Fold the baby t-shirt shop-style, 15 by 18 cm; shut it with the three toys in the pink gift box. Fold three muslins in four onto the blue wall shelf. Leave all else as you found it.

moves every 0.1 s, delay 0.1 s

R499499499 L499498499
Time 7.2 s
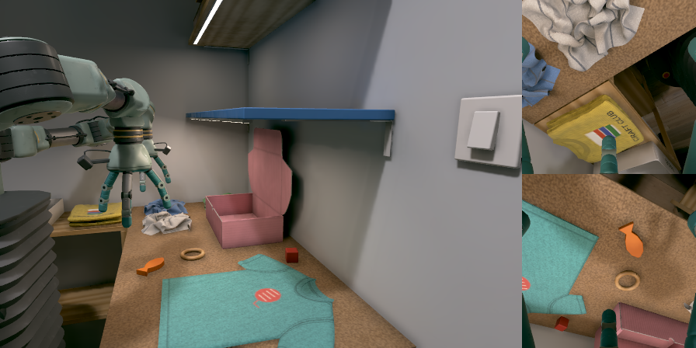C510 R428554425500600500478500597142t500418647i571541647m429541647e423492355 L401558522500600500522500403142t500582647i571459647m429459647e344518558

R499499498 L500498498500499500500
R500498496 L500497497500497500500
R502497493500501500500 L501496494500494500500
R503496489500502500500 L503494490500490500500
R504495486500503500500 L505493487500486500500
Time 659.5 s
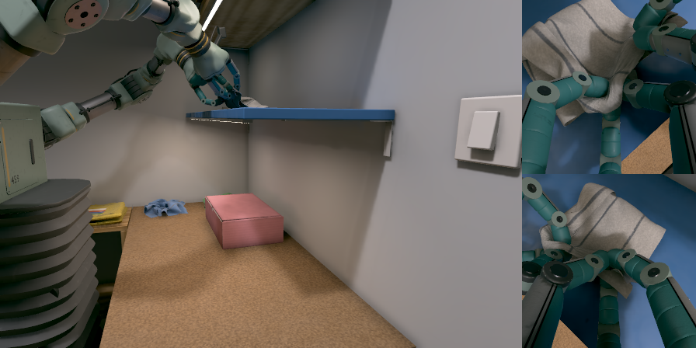C510 R480485477543559568558541429000t500493648i506502649m491505649e429458371 L472490491566570473499464407002t500510641i509497640m493499639e385478550

R499502498 L496498501t500487494i482508489m516506490
R499502498 L495498501i481508488m516507489
L495499500t500486493i480509488m517507489
R500500497 L495499500t500486492i479509487
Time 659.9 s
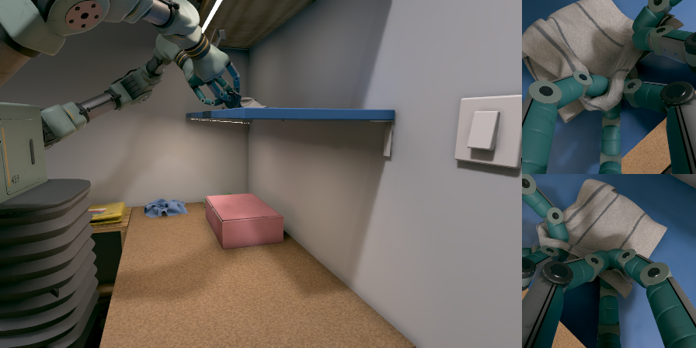C510 R479486477543559569558541429000t500493648i506502649m491505649e430459371 L471490491566570473499464407001t500510642i510497641m494499640e385478551

R500500497 L495499500t500485492m517506489
L495500501t500485491i478510486m518506488
Lt500484491
Li477510485
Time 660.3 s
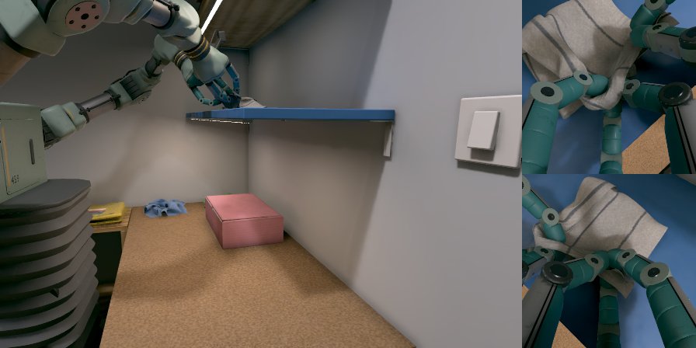C510 R479487477543559569558541429000t500493648i506502649m491505649e430459371 L469490491566570473499464407001t500510643i510497643m494501641e384478551

Lm519506487
R501499497 Lt500483490m519507487
L497499500i477511484
hold
Li476511483m520507486
hold
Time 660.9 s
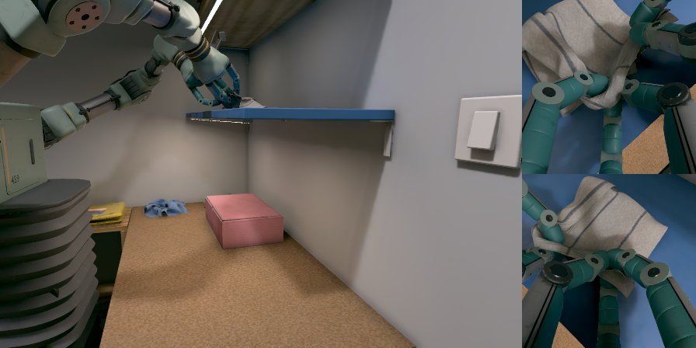C510 R479487478543559569558541429000t500493648i506502649m491505649e430459371 L469490491566570473499464407001t500509644i510497643m494501642e384478552

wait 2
L498498500
hold
R500498498 L499497499
L500496499t500486492i479509487m516505490
R501498498 L500496498t500488494i482507490m514504492
R501498498 L500497498t500490494i484506491m512503493
R501498499 L500497498t500496498i491502496m504499498
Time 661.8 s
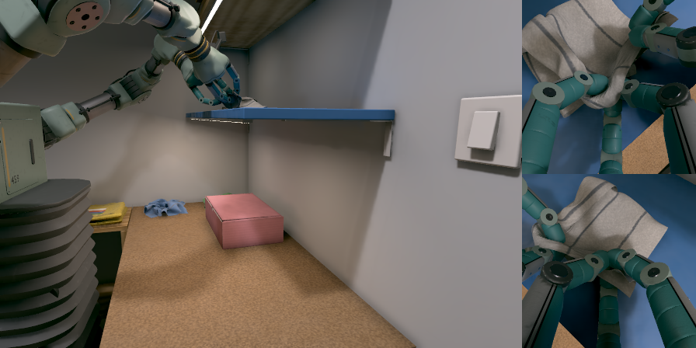C510 R479487478543559569558541429000t500493648i506502649m491505649e430459371 L470490491566570473500464407001t500509644i510497644m494501642e384478551

R501498499 L500497498t500506501i502496501m494493503
Lt500509502i506494502m490491504
R501499499 L499498498t500512502i510492502m488489504
R502499500 L499499497t500507502m491493503
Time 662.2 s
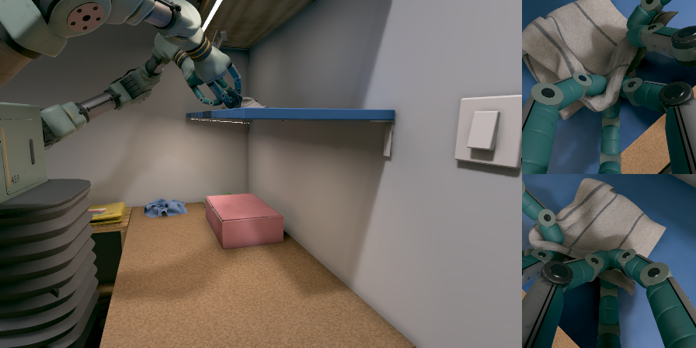C510 R480487478543559568557541429000t500493648i506502649m491505649e430459371 L470489491566570473500464407009t500514645i511494645m490496644e384477551

R503500501 L500499497t500506501i506496501m494496501
R503500501 Lt500503500
R503502500 Lt500504500i503499501m497498500
R503503499 L499500499i502499500
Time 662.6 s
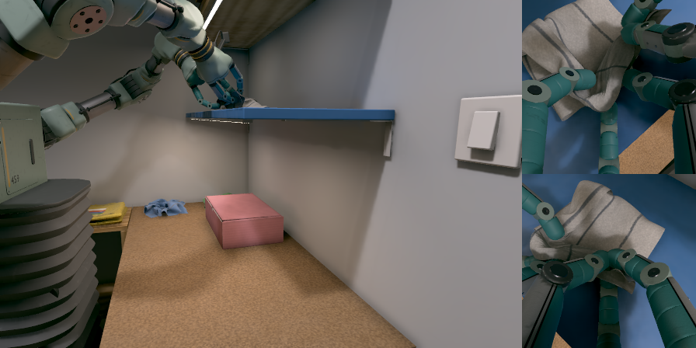C510 R482487478543559568557540429000t500493648i506502649m491505649e431460372 L470489490566570473500464407029t500523647i520488646m481489647e385477550

R502505499 L498500498t500502500i502499500m498499500
R502507498
R500507497 L498500499
R497506497e500501499
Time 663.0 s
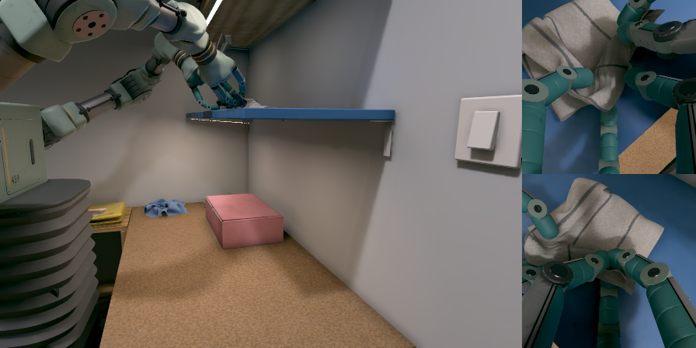C510 R483490478543559568557541429000t500493648i506502649m491505649e432462372 L470490490566570473500464407035t500525647i522487647m478487647e385477550

R494503497
R493501497
hold
hold
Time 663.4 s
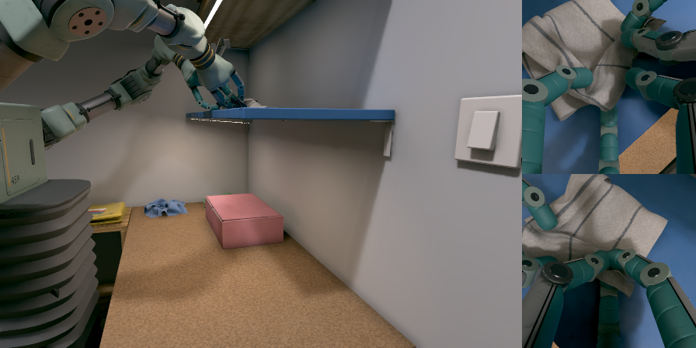C510 R482491477543559568558540429000t500493648i506502649m491505649e431460371 L470490490566570473500464407035t500526647i522487647m478487647e385478550

hold
R499499498 L500499499t500501500i501499500m499499500
R499499497 L501499499t500503500i503498500m497498500
R499499495 L502498499t500503500
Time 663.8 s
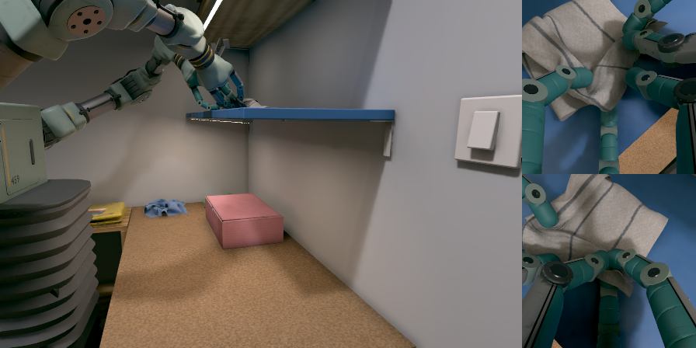C510 R482492477543559568557540429000t500493648i506502649m491505649e431460371 L470490490566570473500464407036t500526647i522487647m478487647e385478550

R500499494 L504498499i502499500
R500499495 L507498500
L508499501
L506499501
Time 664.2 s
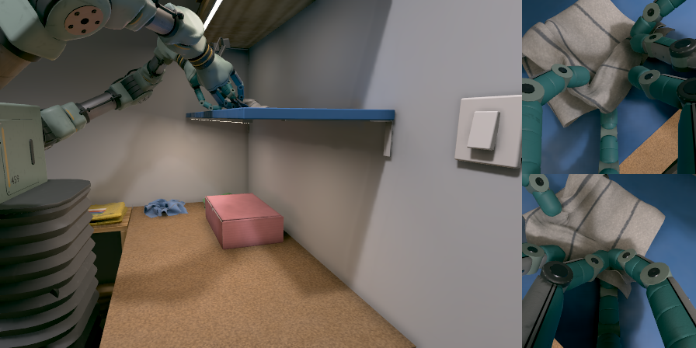C510 R482492475543559568557541429000t500493648i506502649m491505649e431461369 L473490491566570473500464407041t500529647i525485647m475486647e386478550

hold
hold
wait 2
Lt500497500i497502500m503502500
L498498499t500495499i494504498m506504498
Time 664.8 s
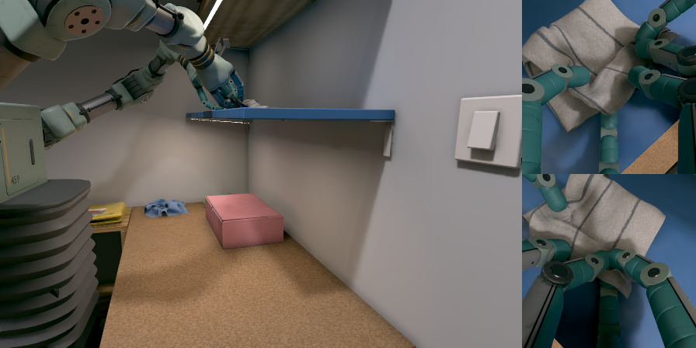C510 R482492476543559568557540429000t500493648i506502649m491505649e431461369 L474490491566570473500464407041t500529647i525485647m475486647e387478549

L497498500t500497500i497502500m503502500
L496498500t500497499i496502499m504502499
L496498500t500491496i489506495m511506495
L496498500t500496500i497502500m504502500
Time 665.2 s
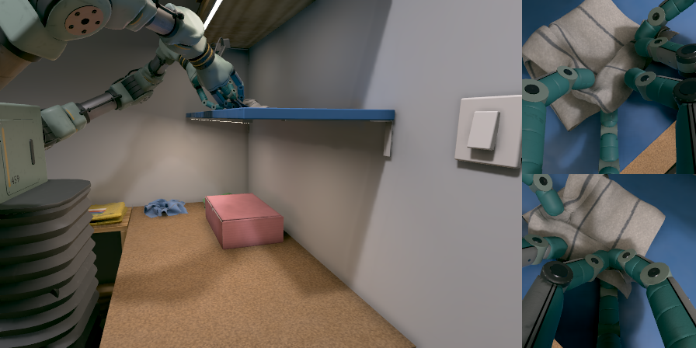C510 R482492476543559568557540429000t500493648i506502649m491505649e431461369 L473490491566570473500464407032t500525646i521488646m479488646e386478549

Li499501502
L497499500t500500502i501499503m499499503
L496499500t500497501i498501501m502501501
L496499500i496502500
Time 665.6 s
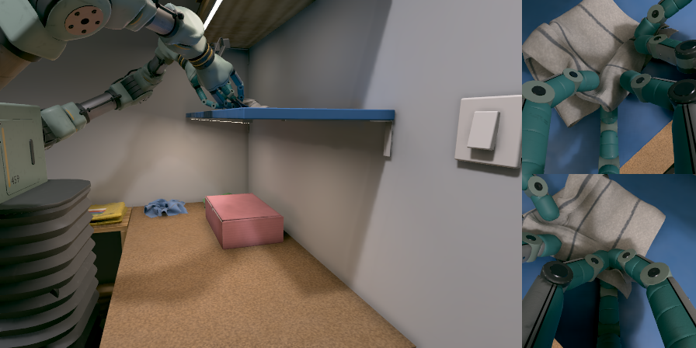C510 R482492476543559568557540429000t500493648i506502649m491505649e431461369 L473490491566570473500464407023t500520646i517490646m483490646e386478550

L496498500t500496500i496503500m504502500
L496499500t500495500i496503500m504502500
L496499499t500495500i496503500m504502500
L496500499t500495500i495502500m504503500
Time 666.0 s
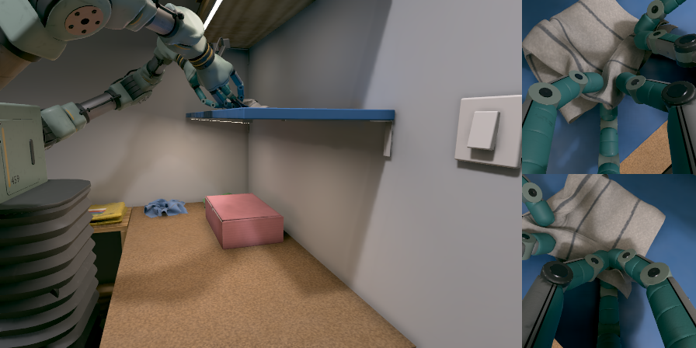C510 R482492476543559568557540429000t500493648i506502649m491505649e431461369 L471490492566570473500464407012t500514647i512493647m488493647e385478551

L496500499t500495500i495502500m504503500
L496500500t500495500i495503500m504503500
Lt500494500i495503500m505503500
Lt500493499i494504499m506503499
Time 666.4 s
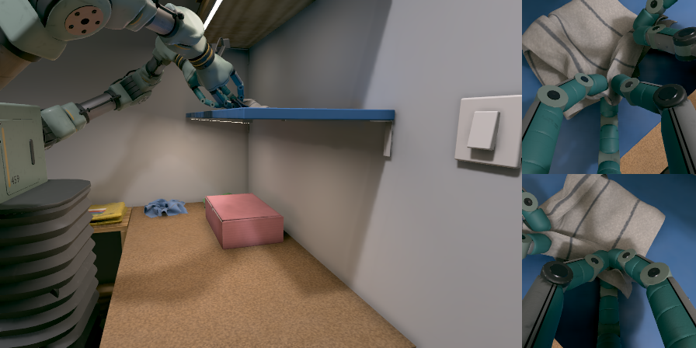C510 R482492476543559568558541429000t500493648i506502649m491505649e431461369 L470490492566570473500464407006t500511647i509495648m490494648e384478551

L499499499i492504498m508504498
Lt500495498i494503497m505503497
Lt500486492i483509489m517511489
Lt500477486i473515479m527516479
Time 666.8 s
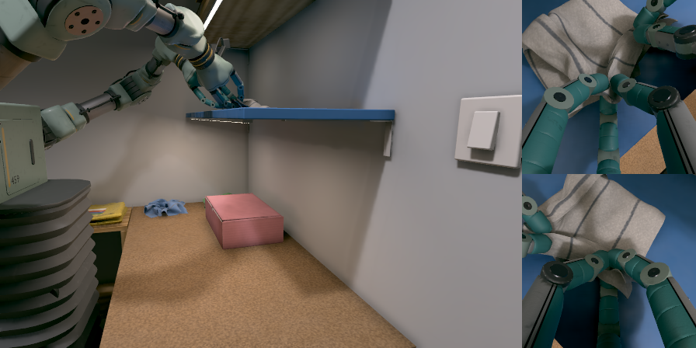C510 R482492476543559568557540429000t500493648i506502649m491505649e431461369 L470490492566570473500464407004t500510649i508496649m490494649e384478551

Lt500472482i467519472m533519473
Lm532519473
R500498499 L499498499500500499500
R500496499499500500500 L500497500
R502493500 L502494502499500498500
R503489501498500501500 L505491504498500497500
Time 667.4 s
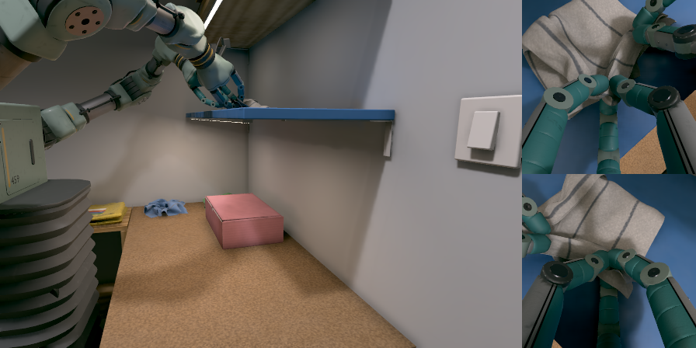C510 R482491476543559568558540429000t500493648i506502649m491505649e431461370 L471490492567569473499464407002t500509648i507496648m492495648e384479551

R506486502498501501500 L507489505498499495500
R507484503 L509488506498499494500
R508484504499501501500 L510487507498499494500
R509485504500501501500 L511486508498499495500
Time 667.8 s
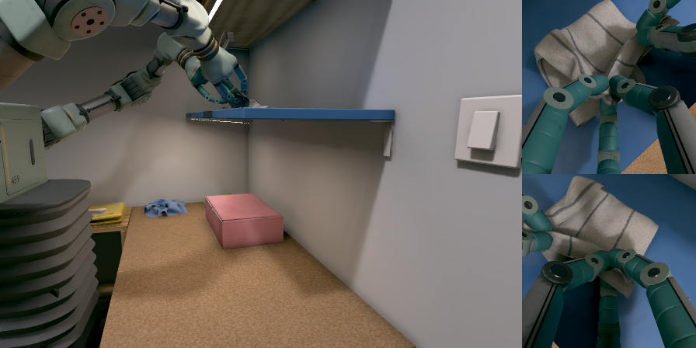C510 R485487477543561567557539428000t500493648i506502649m491505649e431460373 L474487494571565472498462408002t500509648i507496648m492495648e384479552

R509487505502502500500 L512486508498498495500
R510488505503502498500 L512486508498498494500
R510488505504502496500 L512487508498498494500
R510489505505502496500 L512488508499498495500
